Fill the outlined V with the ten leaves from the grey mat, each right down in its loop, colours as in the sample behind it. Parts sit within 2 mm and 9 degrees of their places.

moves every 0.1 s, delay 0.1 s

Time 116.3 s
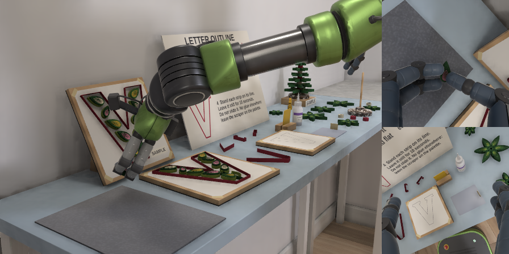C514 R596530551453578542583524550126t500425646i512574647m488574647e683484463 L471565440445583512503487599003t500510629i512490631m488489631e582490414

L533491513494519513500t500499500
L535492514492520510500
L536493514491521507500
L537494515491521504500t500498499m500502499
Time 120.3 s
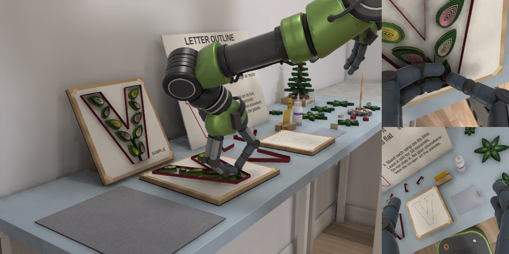C514 R597530551452578541583524550126t500425646i512574647m488574647e683484463 L522575462518598507586481547003t500510629i512490631m488489631e570488420

L500490500495500502500
L500489500491500504500
L500491500491500504500
hold
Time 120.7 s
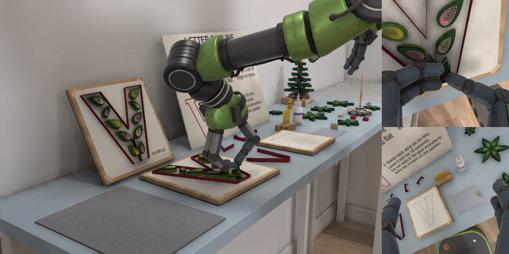C514 R597530551452578542583524550126t500425646i512574647m488574647e683484463 L522572462515599500587487548003t500510629i512490631m488489631e572489420

hold
hold
L502503499499500502500
L503506499499499504500
L504507499499499505500
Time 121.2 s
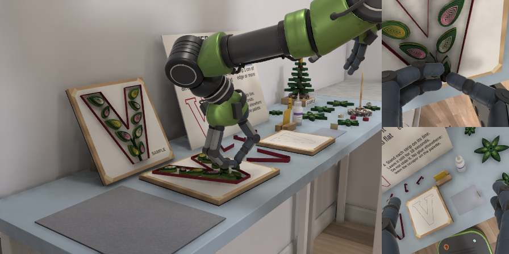C514 R596530551453578541583524550126t500425646i512574647m488574647e683484463 L522572462513599498587489549003t500510629i512490631m488489631e573489420

L502506500
L501504502
L500504502501500500500
L500503501505500502500
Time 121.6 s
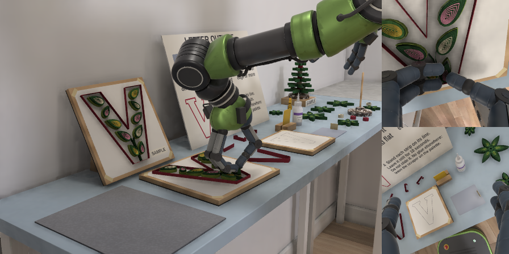C514 R597530551452578542583524550126t500425646i512574647m488574647e683484463 L523575462510599497587493549003t500510629i512490631m488489631e574489420

L500503499508500504500
L501502498507500504500
Lt500498500i500502499
L501500499
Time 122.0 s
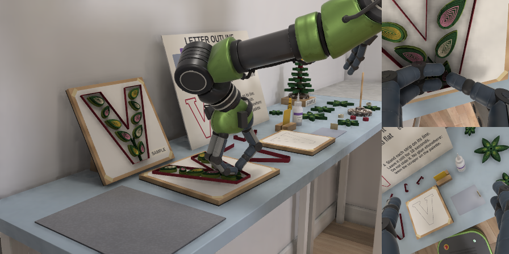C514 R597530551452578542583524550126t500425646i512574647m488574647e683484463 L522576462506600504587492549003t500510629i512490631m488489631e577489418

hold
hold
hold
L501501499503500502500
